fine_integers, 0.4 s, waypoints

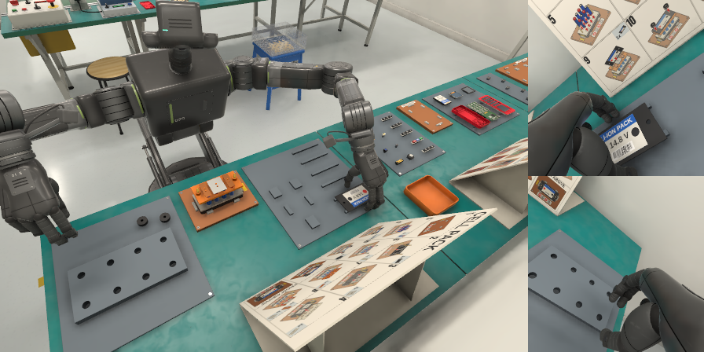R 524 -381 147, 0 0 -100, 100 0 0, 38, tips 15 20 125, 24 74 125, 6 73 125, -10 40 66, -21 39 59. L 689 288 15, 0 0 -100, -100 0 0, 73, tips 15 -2 124, 23 -91 125, 6 -91 125, -10 -40 66, -22 -39 59. Base. Camera 960 -217 639, -55 37 -75, 50 86 5
52386,-38115,14662,22159,22246,49,3818,1479,2035,12452,2363,7360,12533,627,7344,12504,-987,3990,6643,-2148,3910,5936,68891,28764,1481,22214,-22191,45,7344,1493,-234,12417,2333,-9097,12491,627,-9059,12533,-991,-4012,6624,-2163,-3902,5937,0,0,0

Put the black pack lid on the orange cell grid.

52372,-38144,14684,22140,22233,62,3797,1498,2047,12419,2360,7375,12466,699,7372,12512,-992,4004,6553,-2128,3910,5920,68885,28767,1459,22202,-22189,36,5814,1504,-1061,12418,2330,-8132,12492,625,-8338,12532,-1068,-4002,6583,-2133,-3902,5961,-10,27,-5
